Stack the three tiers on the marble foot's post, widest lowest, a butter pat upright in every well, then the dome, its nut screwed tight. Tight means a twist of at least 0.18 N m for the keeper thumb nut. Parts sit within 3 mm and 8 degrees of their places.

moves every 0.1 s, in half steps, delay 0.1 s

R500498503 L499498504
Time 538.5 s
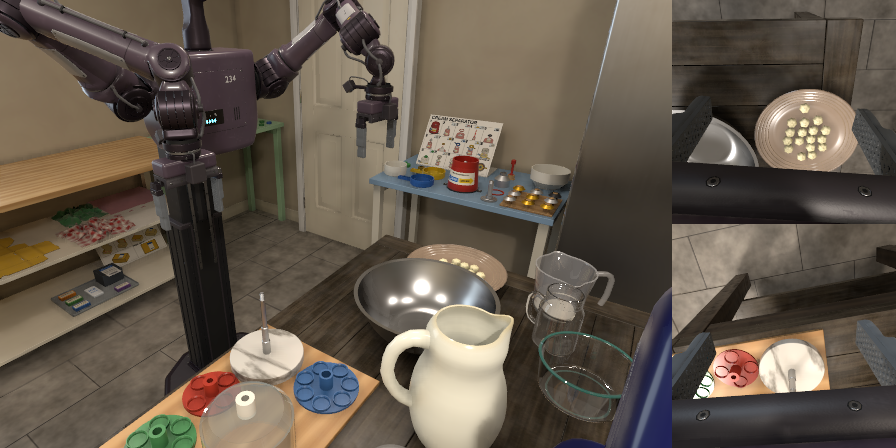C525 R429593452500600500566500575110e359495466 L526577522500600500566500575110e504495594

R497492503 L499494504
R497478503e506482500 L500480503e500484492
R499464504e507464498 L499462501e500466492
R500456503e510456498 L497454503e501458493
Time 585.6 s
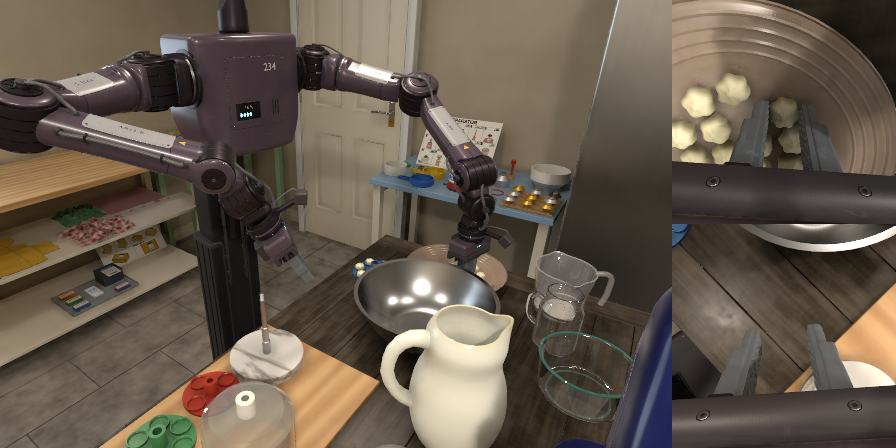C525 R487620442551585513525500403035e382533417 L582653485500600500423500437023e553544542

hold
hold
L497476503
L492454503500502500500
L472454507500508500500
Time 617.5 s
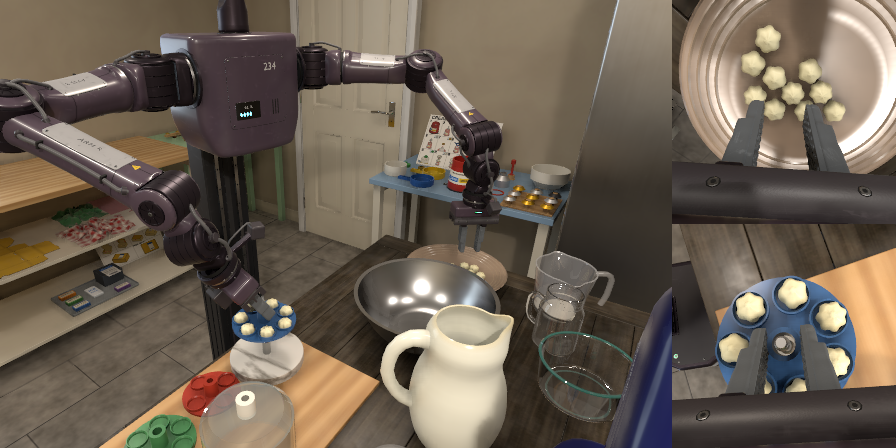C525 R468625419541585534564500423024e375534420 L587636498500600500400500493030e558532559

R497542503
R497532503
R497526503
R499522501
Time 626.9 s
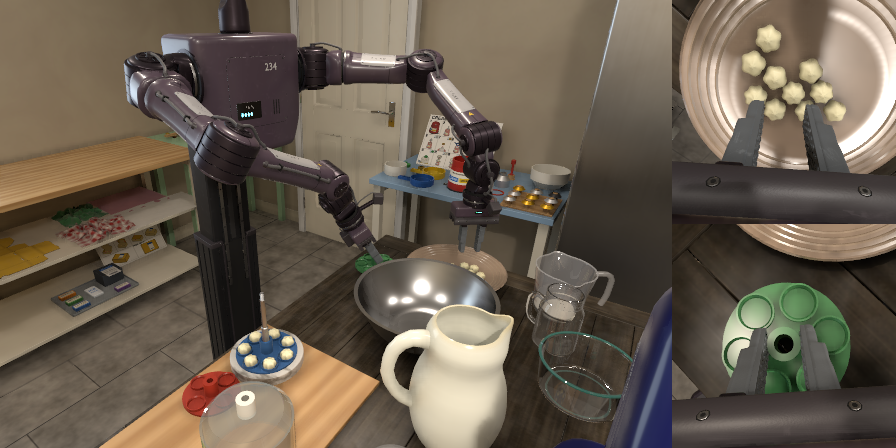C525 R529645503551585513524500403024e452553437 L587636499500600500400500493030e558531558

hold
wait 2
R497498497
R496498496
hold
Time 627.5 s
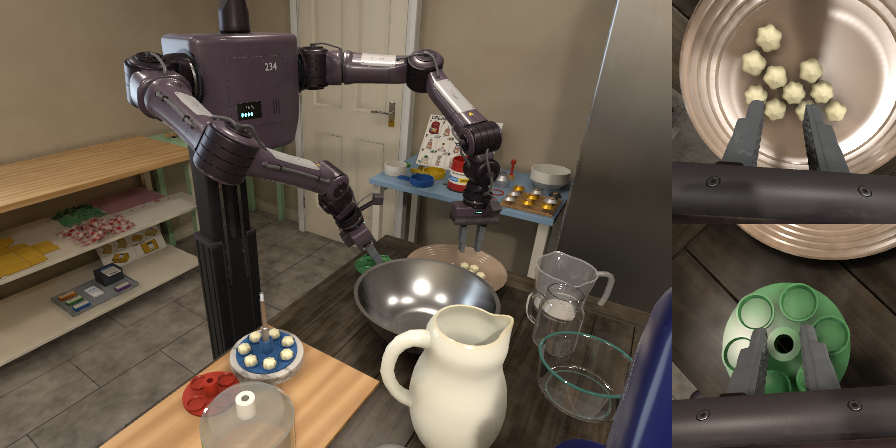C525 R528645502551585513524500403024e452553437 L587636499500600500400500493030e558531558

hold
hold
R497510503
R497522503
R497524500
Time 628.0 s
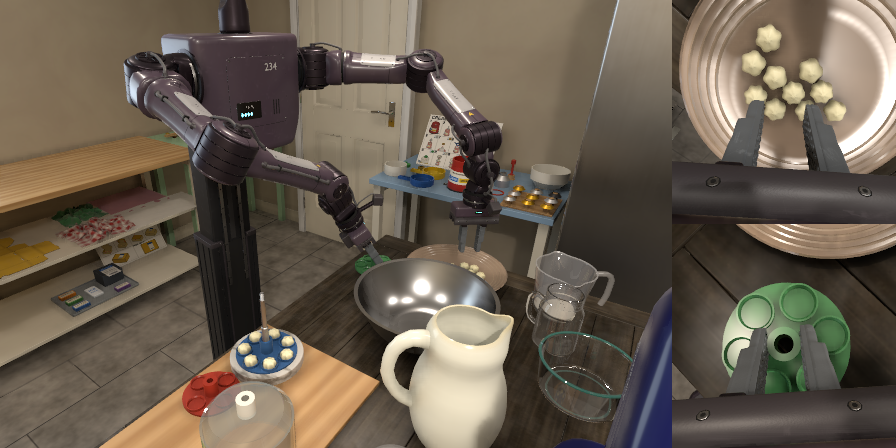C525 R528646502551585513525500403024e452554437 L587636499500600500400500493030e558531558

R496518499500500500511
R497508500
R496502502
hold
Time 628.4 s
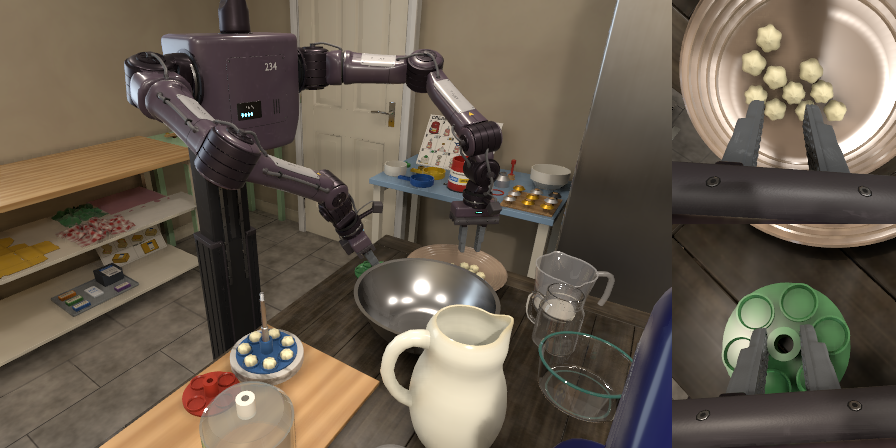C525 R528650502551585513524500403024e452556438 L587636499500600500400500493030e558531558

hold
hold
hold
hold
R497472500 L489498503500486500500
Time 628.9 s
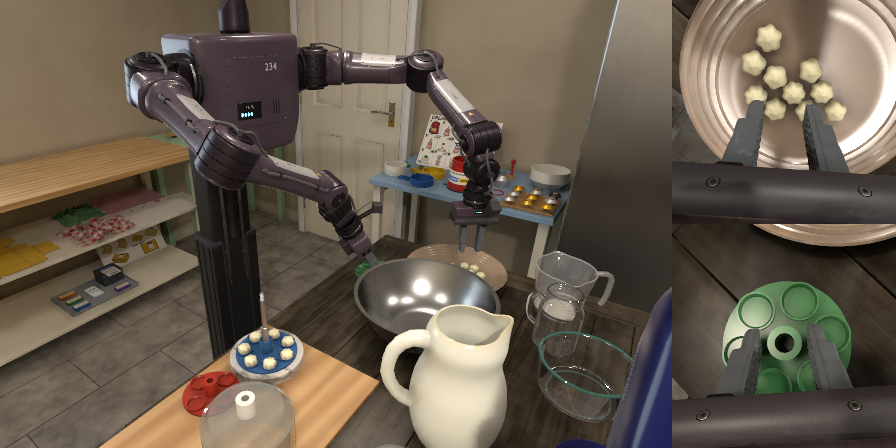C525 R528650502551585513524500403035e452556438 L587636499500600500400500493030e558531558

R496444499 L478498506500470500500
R494418495 L466498512501452499500
R491402489 L457498517501438499500
R481402474 L452498519500432500500
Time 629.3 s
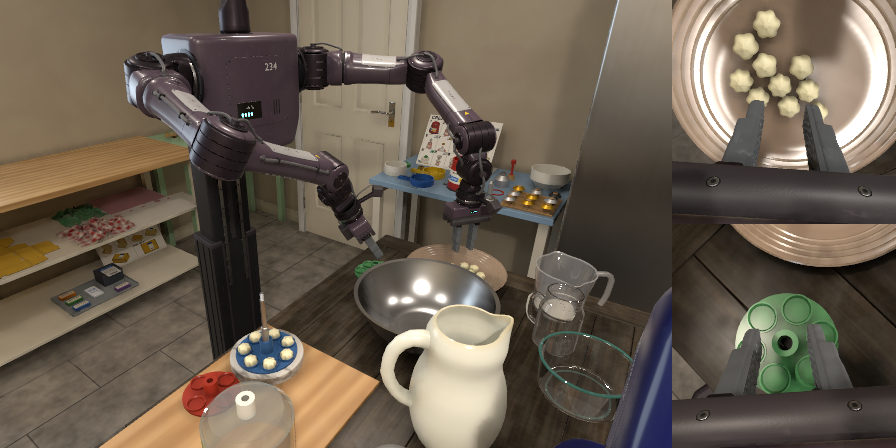C525 R528636502551585513524500403035e451551435 L582636500500600500406500465030e558532562

R467414456 L452500519500430500500
R454436435 L459514514499438499500
R444458420e420458447 L465530511500450500500
R439480413 L478536506500470500500
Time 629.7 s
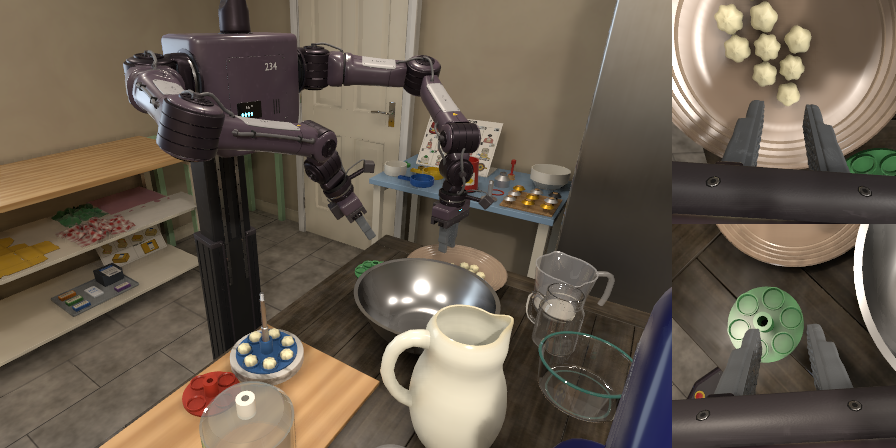C525 R520620490552585513524500403035e441540426 L573639504500600500434500425030e558536569

R438496411 L490534502500488500500
R436502413 L499520501
R436502413 L499506501
R436502413
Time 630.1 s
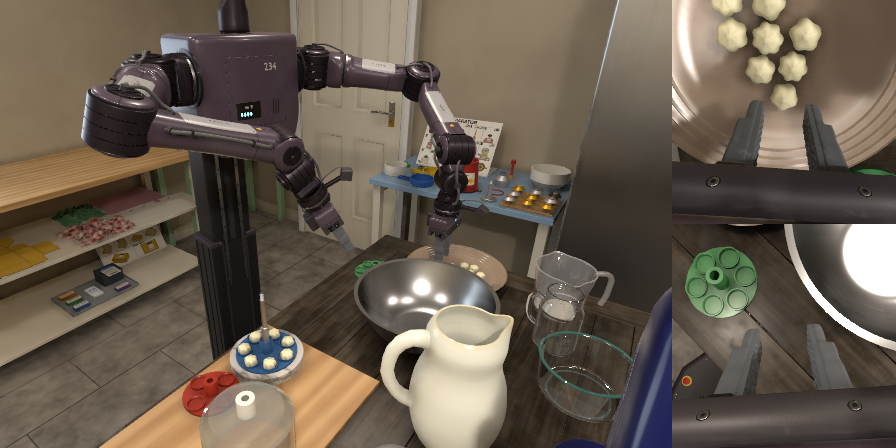C525 R506619470551585513524500403035e419535416 L571645504500600500442500419030e558539568

R436500413
R436500413e401486503
R441502417e415484508
R454502432e438490510
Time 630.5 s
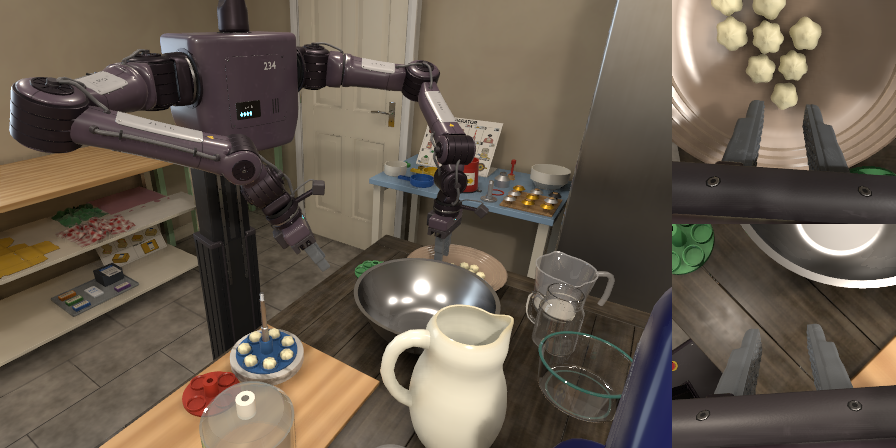C525 R493619451551585513524500403035e394533415 L571645505500600500442500419030e558539568

R467502453e459498508
R484500476497500500500
hold
hold
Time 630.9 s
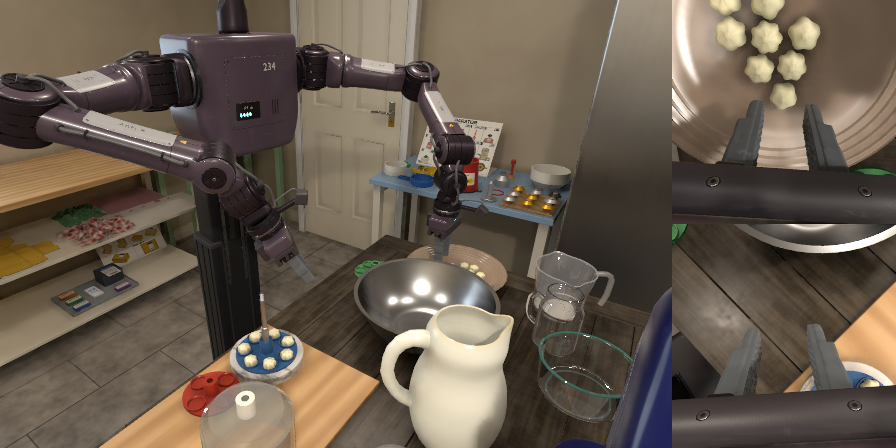C525 R487619441552585513525500403035e383531417 L571645504500600500442500419030e558540568

R499498504
hold
L497506500
L497522500
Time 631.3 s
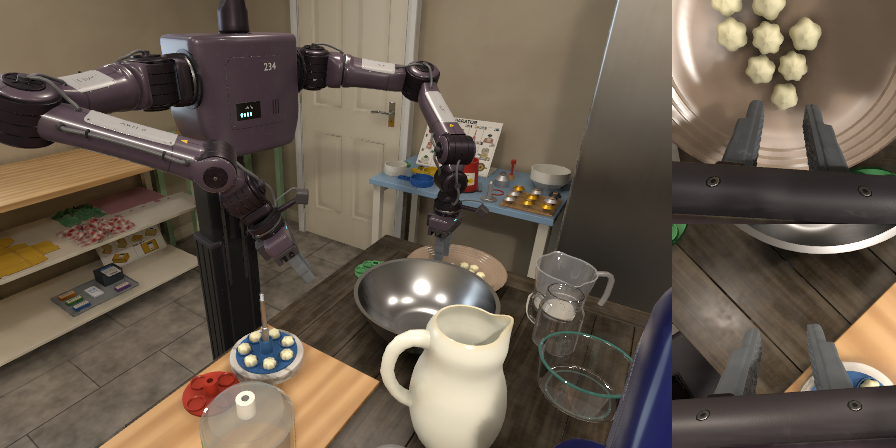C525 R487619442551585512525499403035e383531417 L571645504500600500442500419030e558539568

L497532503
L497530503
L499520501
hold
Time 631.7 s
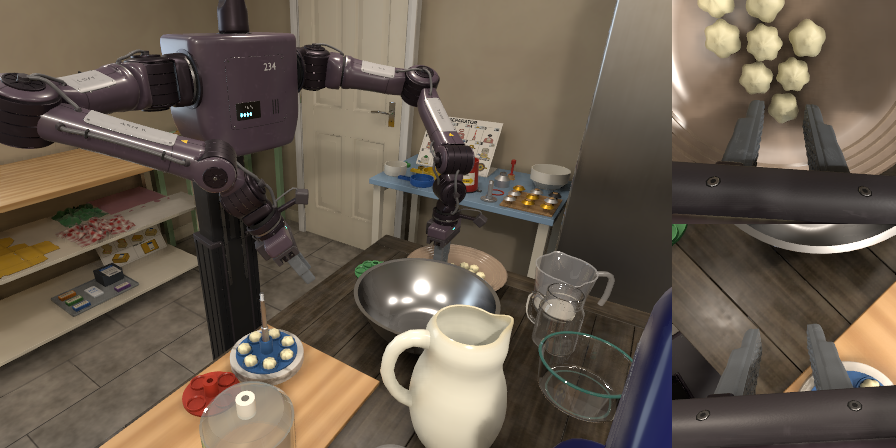C525 R487619442551585512524499403035e383531417 L571652504500600500442500419030e558542566

hold
L499498501499500499497
L499498501500500500496
L499500501
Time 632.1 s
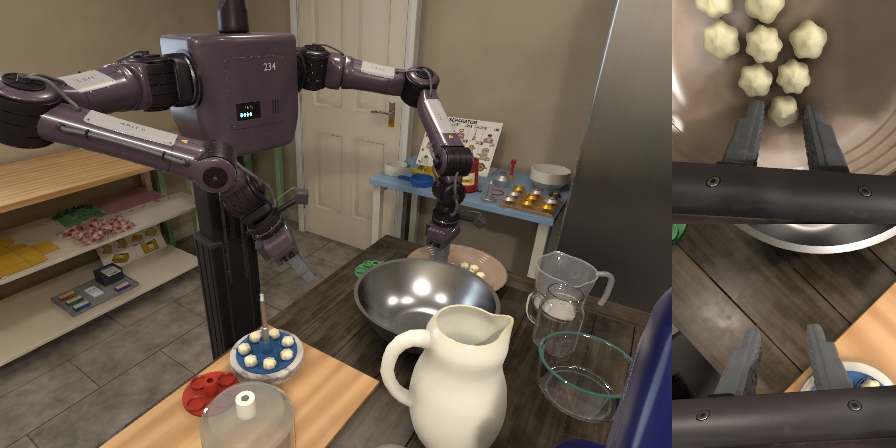C525 R487619442551585512525499403035e383531417 L571652504500600500442500419030e558543566

hold
hold
L499498501499500499497
hold
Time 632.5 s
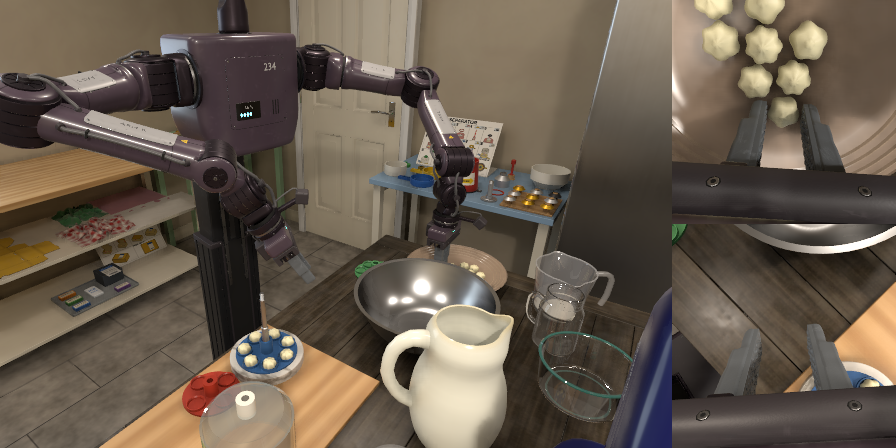C525 R487619442551585512524499403035e383531417 L571653504500600500442500419024e557543566

L497498503500500500497
hold
hold
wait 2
L499476501
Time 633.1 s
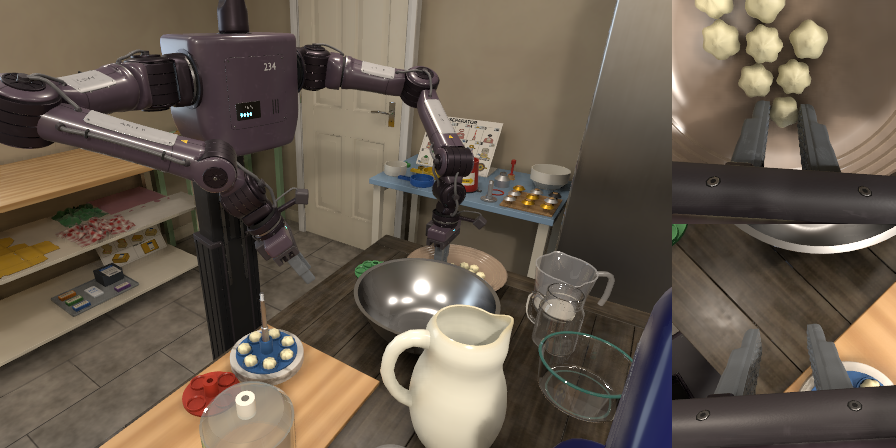C525 R487619442551585512524499403035e383531417 L571653504500600500442500419022e558543566

L493456502
L475454501500504500500
L450464500500510500500
L428480501500514500500e501488501
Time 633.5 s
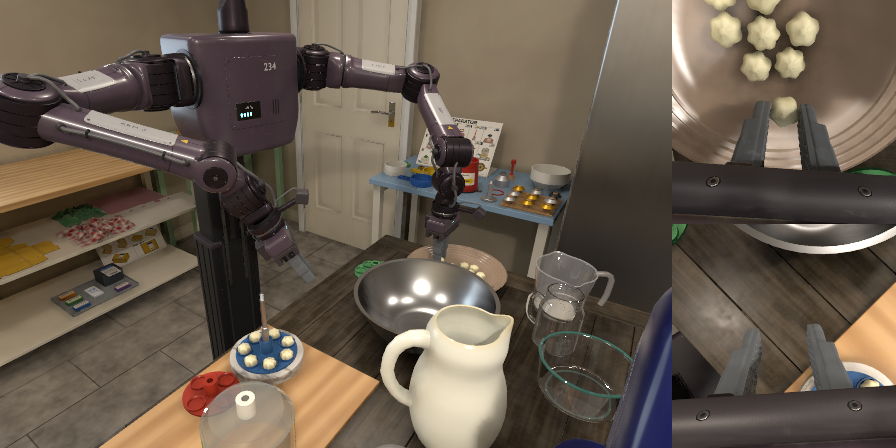C525 R487619442551585512525499403035e383531417 L569646504500600500440500420022e558540569

L408496502500516500500
L402502499500518500500
L400502499500518500500
L401502500500518500500
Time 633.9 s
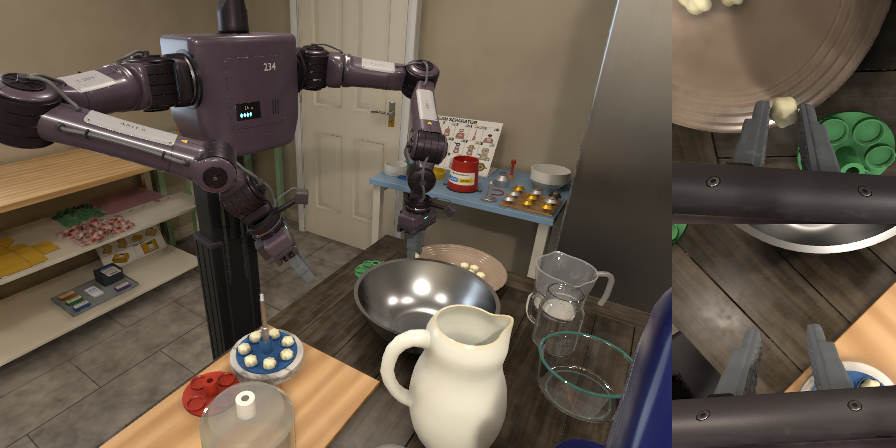C525 R487619442551585512525499403035e383531417 L550643504501600500431500428022e558539569

L402502502501518501500
L402502502501518501500
L409502500500516500500
L429502499500512500500
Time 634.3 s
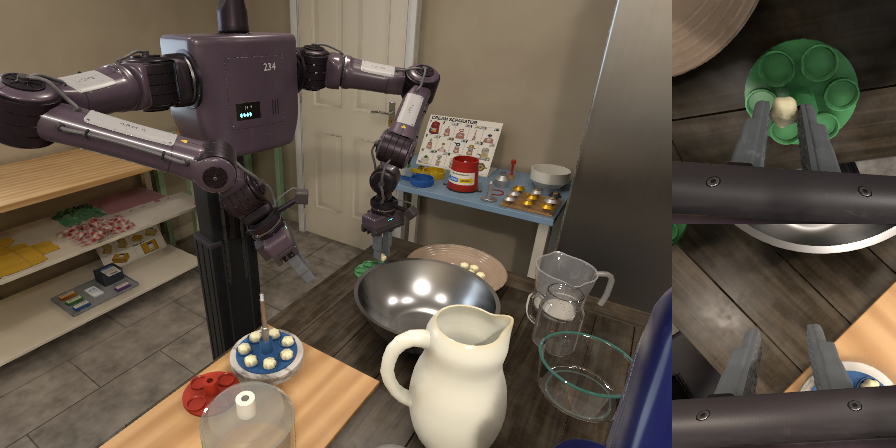C525 R487619442551585512525499403035e383531417 L528644504500600500422500438022e558542563

L452500502500510503500
L476498502
hold
L500500503
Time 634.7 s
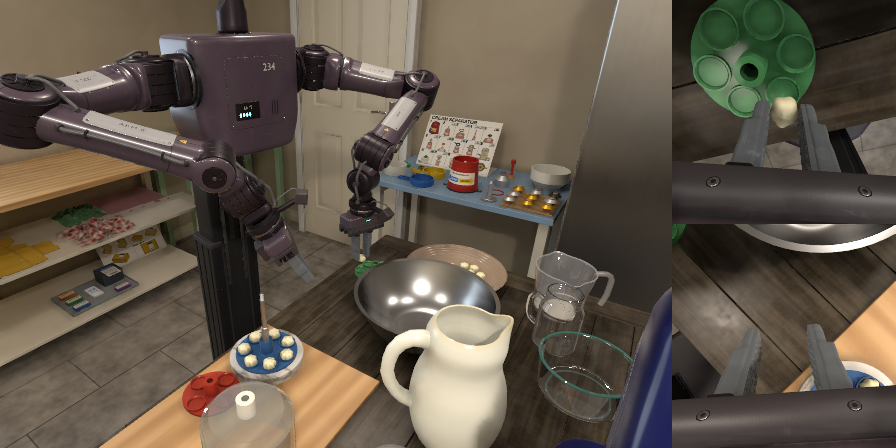C525 R487619442552585512525499403035e383531417 L517644503500600500417500444022e557544558

L500500503
Le500494494
hold
L499506501499500499500
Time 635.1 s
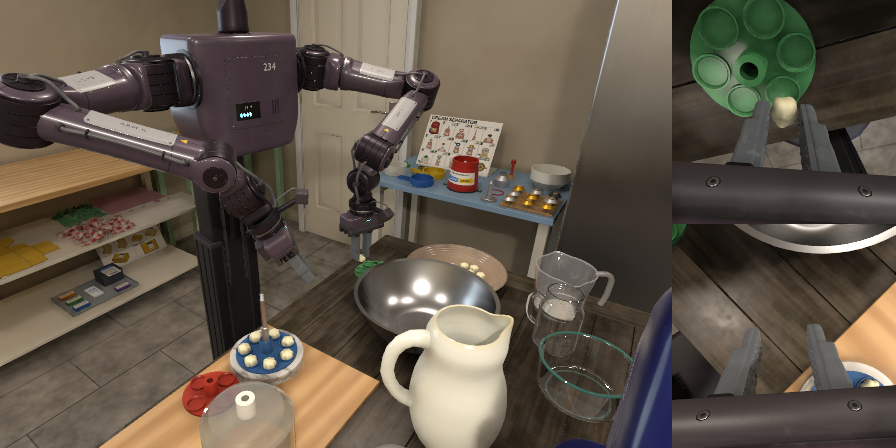C525 R487619442551585512525499403035e383531417 L517644504499600500417500444022e557544558

L499520504
L502528504
L500530503
L499526501
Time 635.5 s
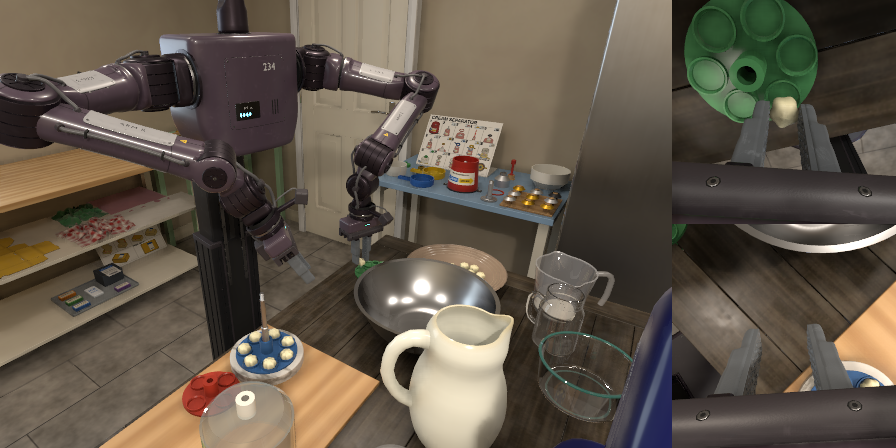C525 R487619442551585512525499403035e383531417 L517647504500600500417500444022e556545557

L499518501
L497510503501500499505
L499504501
hold
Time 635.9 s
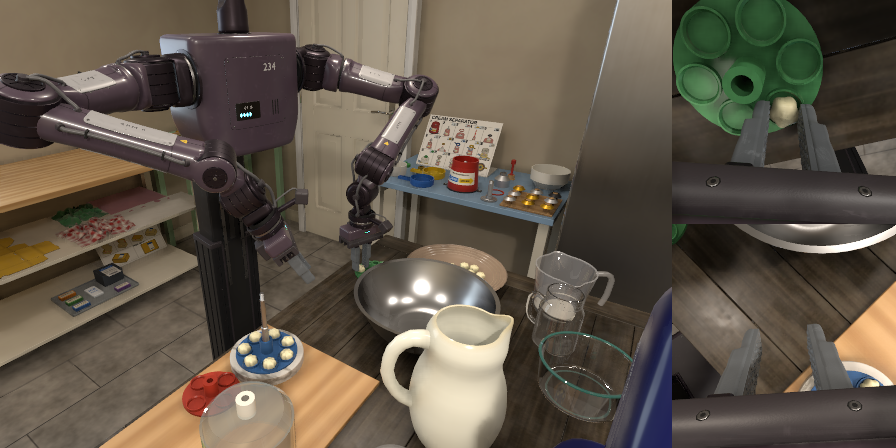C525 R487619442551585512525499403035e383531417 L517653504500600500417500444022e556548556

hold
hold
hold
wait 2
L503474503
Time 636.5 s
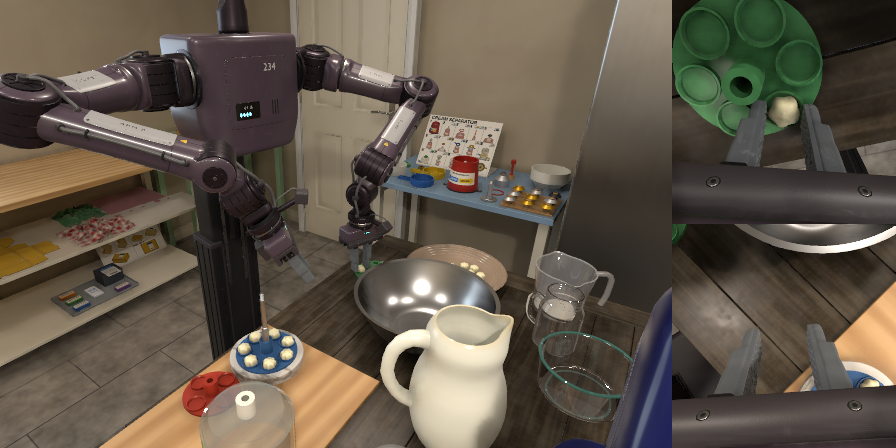C525 R487619442551585512525499403035e383531417 L517653504500600500417501444027e556548556

L510450501499504501503
L537454496499512501500
L566472491500522500500
L590488486500528500500
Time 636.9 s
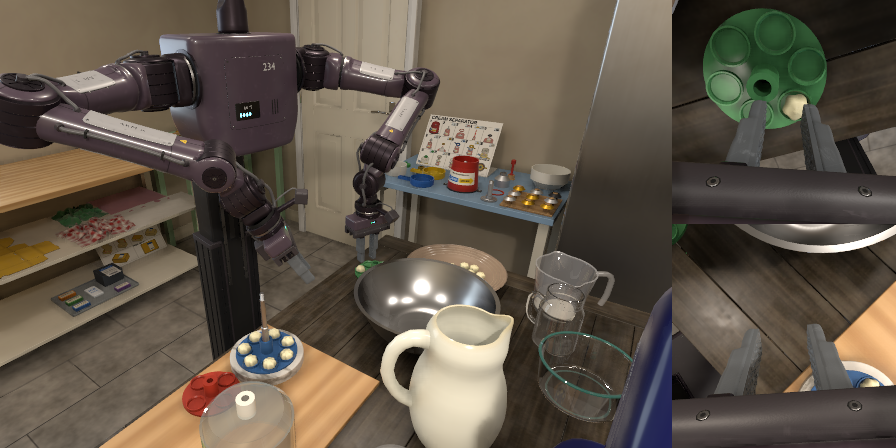C525 R487619442552585512525499403035e383531417 L523645503500600500414500449027e557543559

L604498482500532500500e505474510
L607500482500534500500
L608500481499536499500
L607500482499536499500
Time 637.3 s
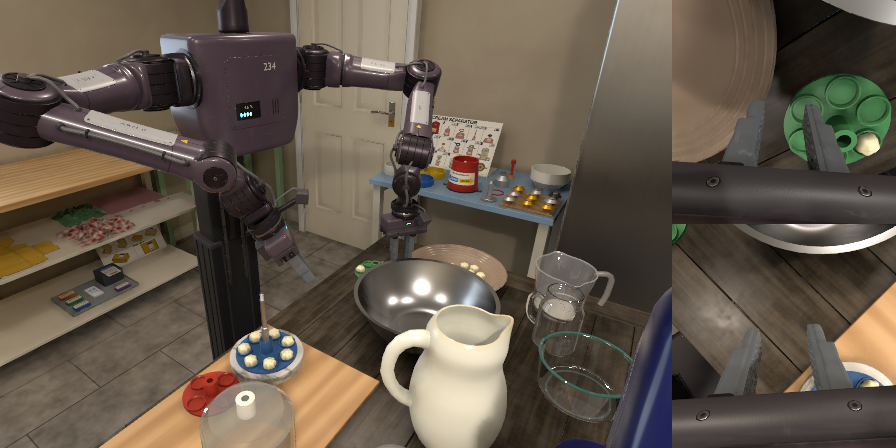C525 R487619442551585512524499403035e383531417 L546644499500600500404500472030e558538562

L606500484500534500500
L606500484501534499500
L600500484500532497500
L577500488499526499500
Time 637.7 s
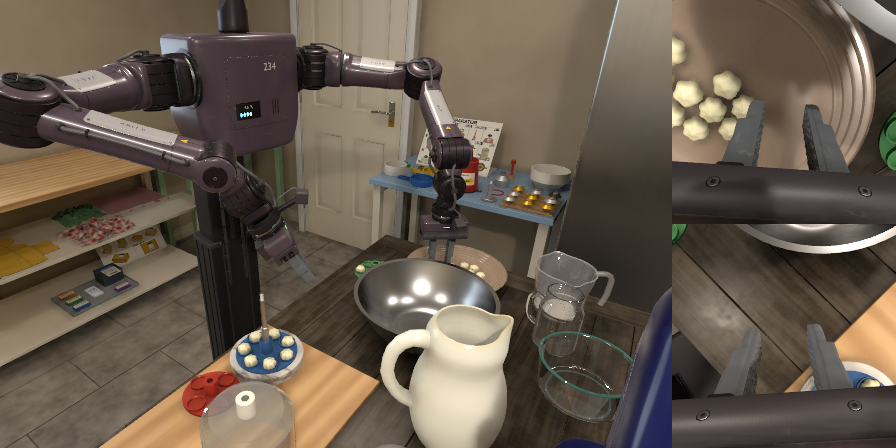C525 R487619442551585512524499403035e383531417 L570645495500600500400500499030e558536558

L552500491499518499500
L525498496
L504496501500502500500
hold
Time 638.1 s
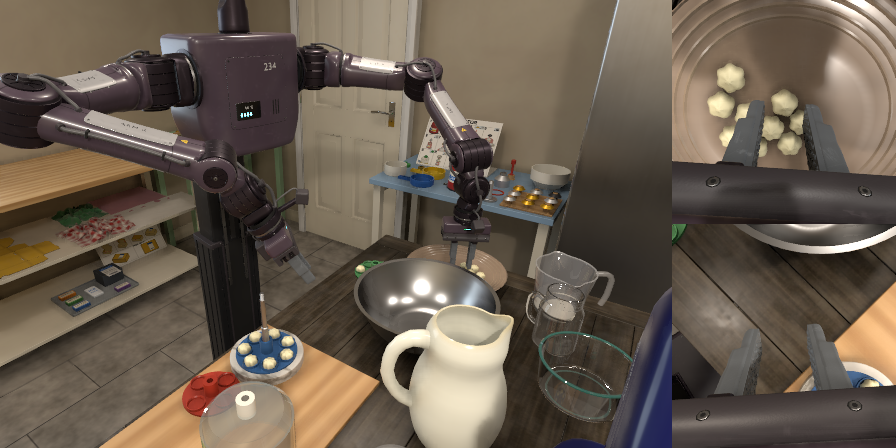C525 R487619442551585512524499403035e383531417 L581645493500600500400500510030e557536553

hold
L497518503
L499534501
L499534501
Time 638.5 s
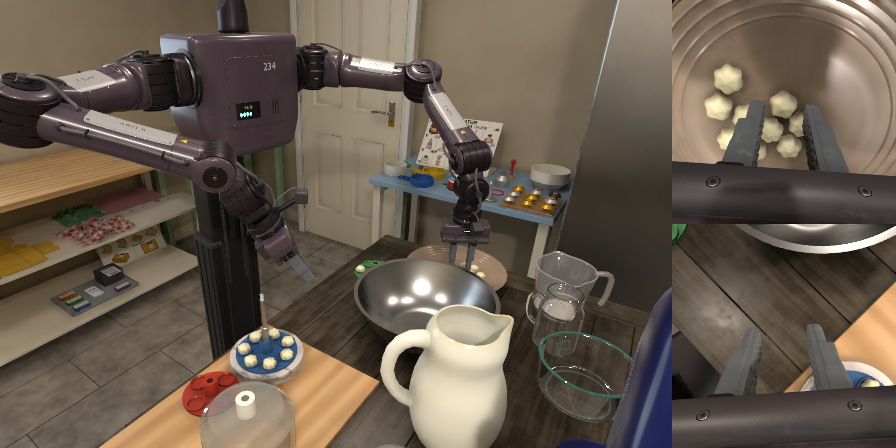C525 R487619442551585512524499403035e383531417 L580648493500600500400500510030e557537552

L497524500
L497512503
L497502503
hold
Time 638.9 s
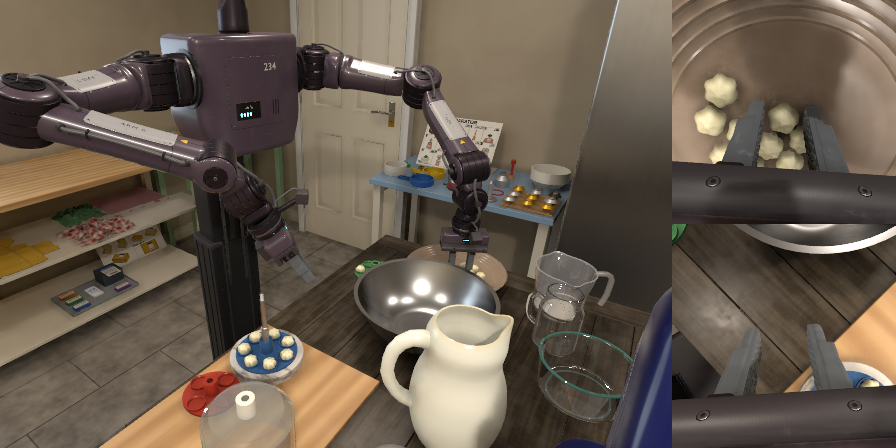C525 R487619442551585512525499403035e383531417 L580652493500600500400500510030e556541550

L499498501500500500497
L499500501500500500496
hold
hold
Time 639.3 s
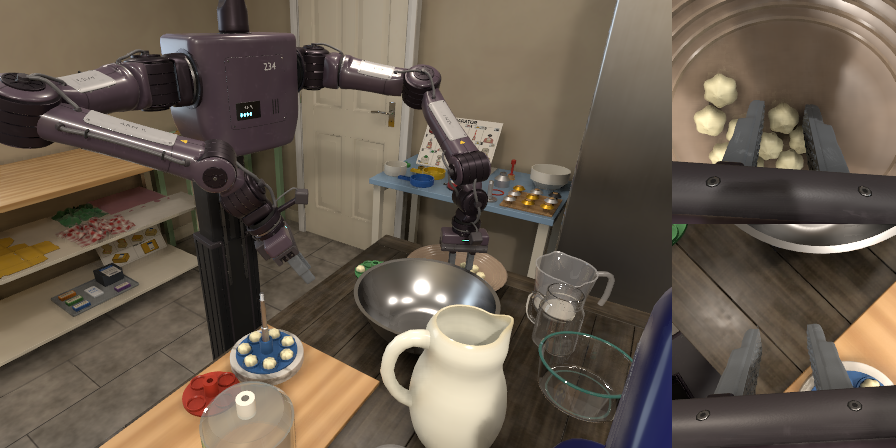C525 R487619442551585512524499403035e383531417 L580652493500600500400500510030e556541550

L499498501500500500497
hold
L497498503500500500497
hold
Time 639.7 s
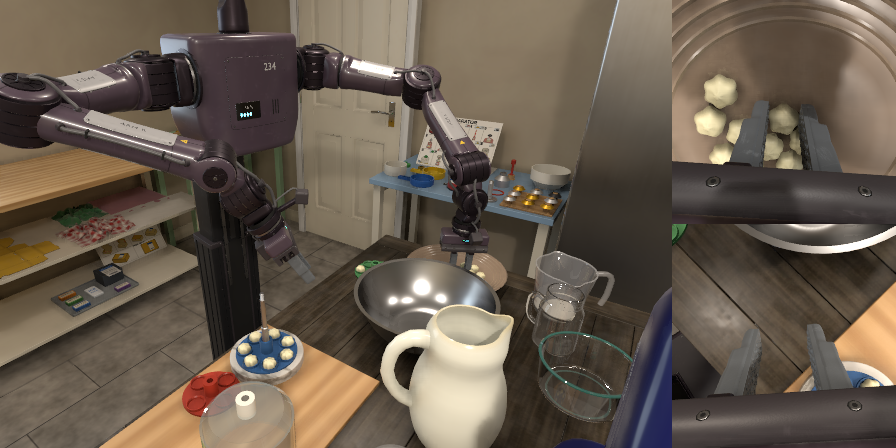C525 R487619442551585512525499403035e383531417 L580652493500600500400500510022e556541550

hold
hold
L499476501
L493454502
L469454504499498499500
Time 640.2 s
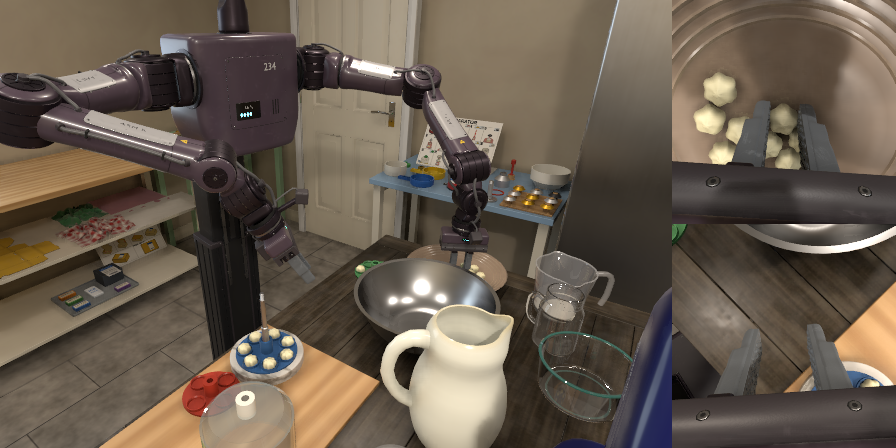C525 R487619442551585512525499403035e383531417 L580652493500600500400500510021e556540551

L439466503500496500500
L417482504500494500500e503486511
L401496503501492499500
L394502502500490500500
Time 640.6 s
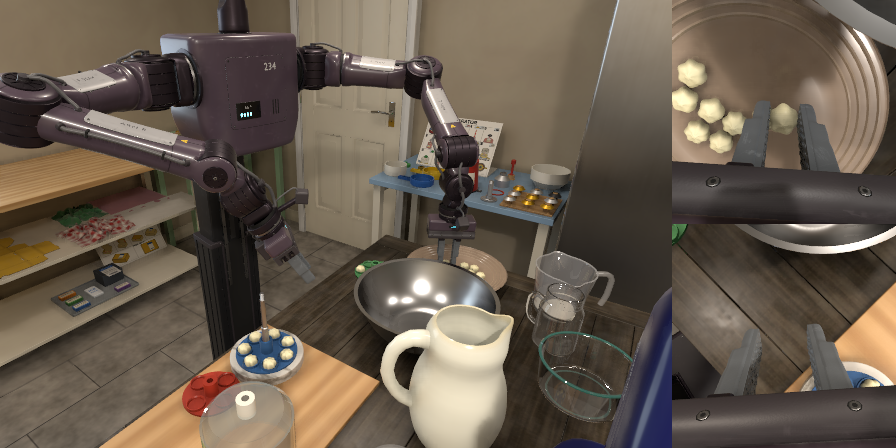C525 R487619442551585512525499403035e383531417 L571643493500600499400500508021e558535556

L394502502500490500500
L397502505500492500500
L395502503500492500500
L395504503501492501500
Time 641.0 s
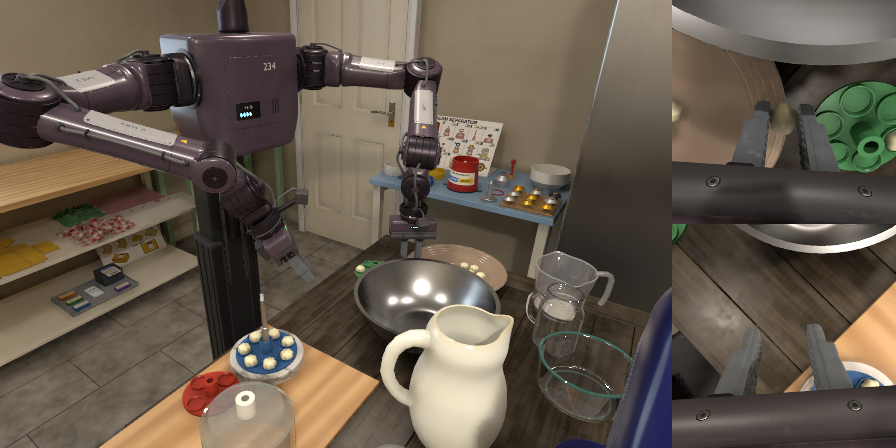C525 R487619442551585512525499403035e383531417 L545644493501600500400501500021e557537556

L402502502500492503500
L424502502499494501500
L445500503500496500500
L472500504
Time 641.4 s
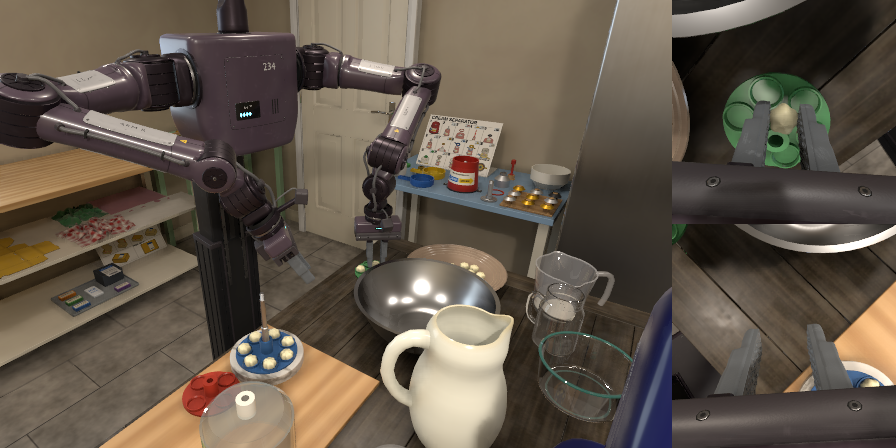C525 R487619442551585512525499403035e383531417 L525644493500600500400500494021e556540551

hold
hold
L500498503
hold
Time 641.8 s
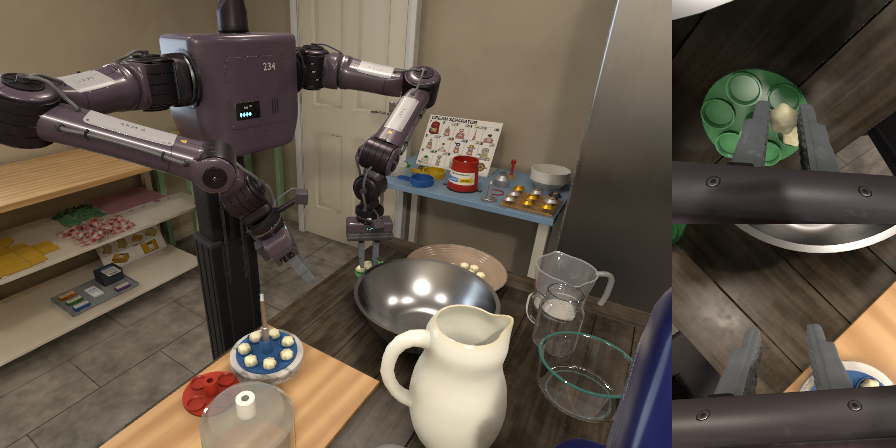C525 R487619442551585512525499403035e383531417 L521645493500600500400500493021e555541549

hold
hold
L500512503
L502526504
L499530504
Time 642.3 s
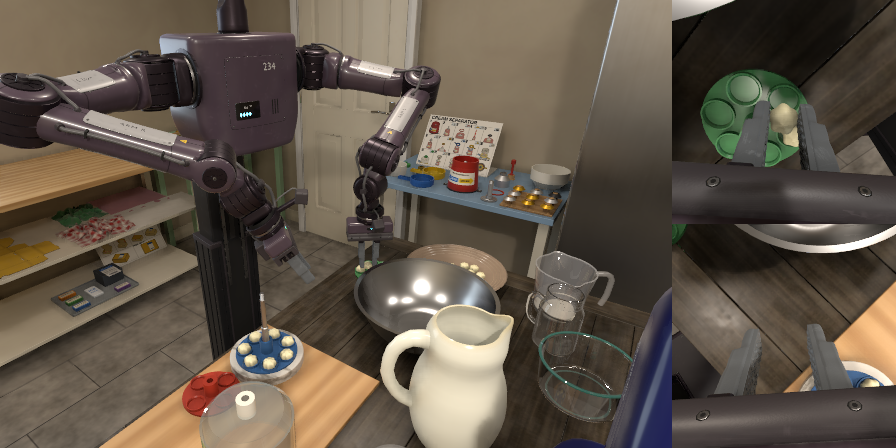C525 R487619442552585512525499403035e383531417 L521646493500600500400500493021e555542549

L499528504
L500522503
L499514501499498499506
L499506501
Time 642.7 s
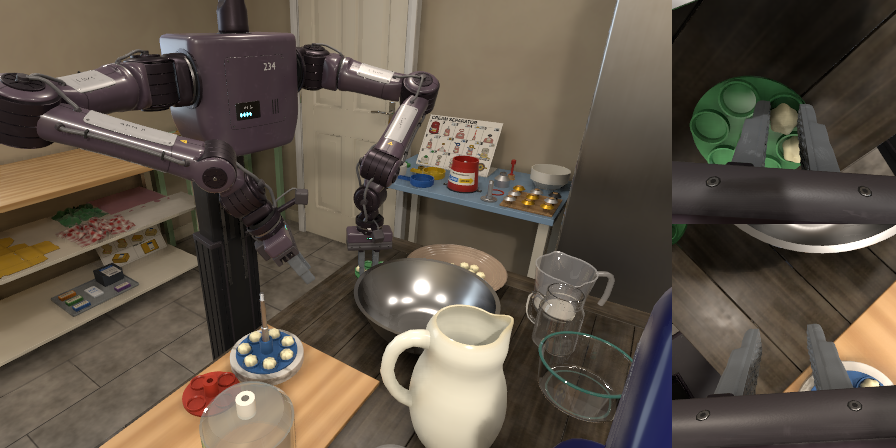C525 R487619442551585512524499403035e383531417 L521651494500600500400500493021e554545548

hold
hold
hold
L500500503
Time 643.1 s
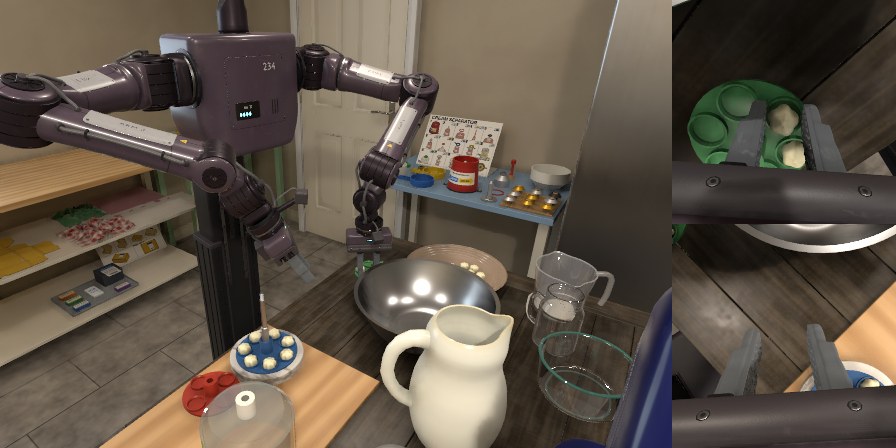C525 R487619442552585512524499403035e383531417 L521653494501600500400501492027e554546548

hold
hold
hold
L500476503
L506454503500504500503
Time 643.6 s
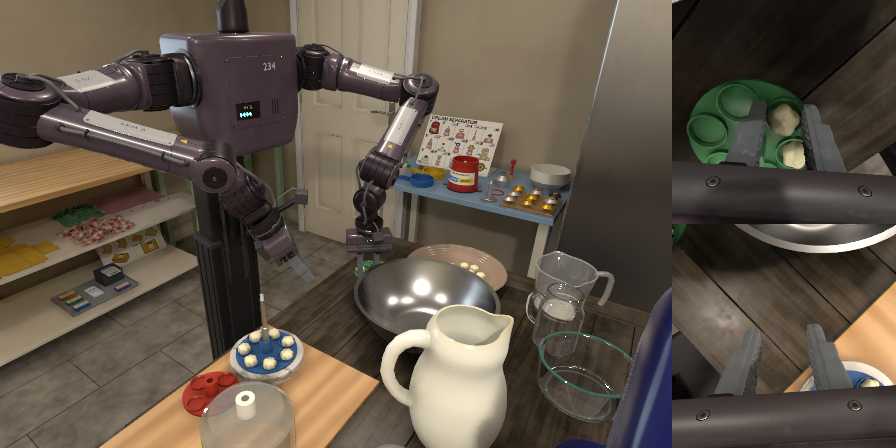C525 R487619442551585512525499403035e383531417 L521653494501600500400501492027e554546548

L527454503500512500500e510464515
L551468507501522501500e511464521
L575484510501530501500
L592496513500538500500
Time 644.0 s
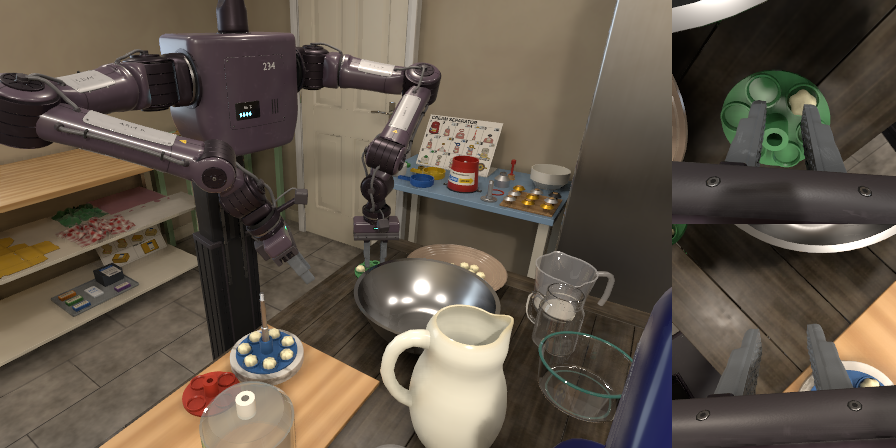C525 R487619442552585512525499403035e383531417 L527644494500600500400500502027e556539552

L598502512500540500500
L598502510500540500500
L598502512500542500500
L597500511500542500500
